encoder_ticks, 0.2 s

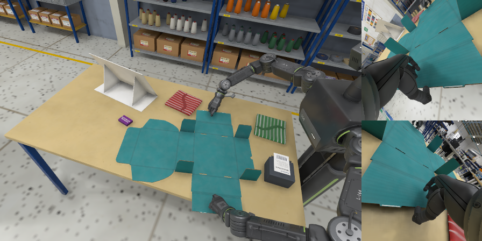R joints 64 69 -92 88 124 -36 -67, 493 -311 15, 5 7 -100, 50 86 9, 28, tips 12 11 91, 13 67 91, 5 36 62, -8 34 55, -18 33 50. L joints 67 61 -94 79 129 -42 -74, 522 299 15, 4 -8 -100, -42 90 -9, 29, tips 13 -10 91, 13 -68 92, 5 -36 62, -8 -34 55, -17 -33 50. Torso joints 721. Base. Camera 732 633 906, -2 -70 -72, -100 -4 7
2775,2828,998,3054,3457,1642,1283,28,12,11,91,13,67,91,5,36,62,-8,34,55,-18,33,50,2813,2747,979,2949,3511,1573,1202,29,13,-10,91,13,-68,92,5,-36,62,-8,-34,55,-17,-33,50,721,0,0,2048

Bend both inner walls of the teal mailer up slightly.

2801,2843,997,3098,3430,1646,1339,13,17,16,87,13,67,91,5,36,62,-8,34,54,-17,33,50,2837,2762,977,2993,3497,1580,1248,14,18,-16,88,13,-67,92,5,-36,62,-8,-34,55,-17,-33,50,721,0,0,2048
